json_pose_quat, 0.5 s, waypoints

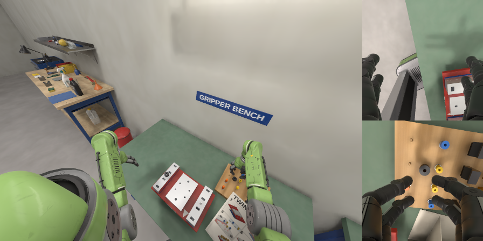R 591 -190 133, -1 0 -100, -17 -98 0, 28, tips 18 -22 147, 18 22 146, -18 22 146, -18 -22 147. L 326 443 245, 0 0 -100, 87 -50 0, 126, tips 18 74 147, 18 -74 147, -18 -74 147, -18 74 147. Base. Camera 114 29 890, 72 25 -64, 33 -94 0
{"right": {"position": [0.591, -0.190, 0.133], "rotation": [0.000, 0.996, -0.087, -0.006], "gripper": 0.028, "thumb": [0.018, -0.022, 0.147], "index": [0.018, 0.022, 0.146], "middle": [-0.018, 0.022, 0.146], "ring": [-0.018, -0.022, 0.147]}, "left": {"position": [0.326, 0.443, 0.245], "rotation": [0.001, -0.865, -0.501, -0.002], "gripper": 0.126, "thumb": [0.018, 0.074, 0.147], "index": [0.018, -0.074, 0.147], "middle": [-0.018, -0.074, 0.147], "ring": [-0.018, 0.074, 0.147]}, "base": [0.000, 0.000, 0.000]}

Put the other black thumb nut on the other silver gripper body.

{"right": {"position": [0.597, -0.196, 0.101], "rotation": [0.001, 0.998, -0.065, -0.001], "index": [0.018, 0.023, 0.146], "middle": [-0.018, 0.023, 0.147]}, "left": {"position": [0.325, 0.443, 0.245]}}
